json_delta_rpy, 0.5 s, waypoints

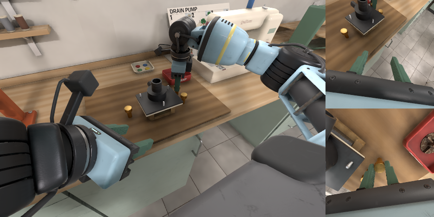R 582 -322 963, 0 1 -100, 78 -62 0, 25. L 361 -67 1062, 36 -64 -68, -88 -48 -1, 56. Base. Head -29 45. Camera 189 -39 1307, 63 -34 -70, -48 -88 0

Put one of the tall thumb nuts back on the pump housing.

{"right": {"position": {"x": -7.2, "y": 19.3, "z": 90.0}, "rotation": {"roll": -0.1, "pitch": -0.4, "yaw": 16.7}, "grip": 0.15}, "left": {"position": {"x": -0.2, "y": 0.2, "z": 0.2}}, "base": {"forward": 0.1, "left": 0.0, "turn_left": 0.0}}
